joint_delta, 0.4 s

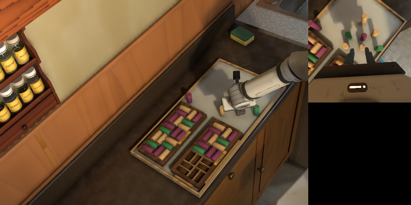R joints -16 6 133 -51 36 95, 478 17 993, 37 -36 -85, -62 -78 6, 33. Torso joints 475. Base. Camera -170 787 2174, 56 -36 -74, -66 -74 -14

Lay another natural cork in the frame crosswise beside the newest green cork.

R498498545323482718500 B500500500
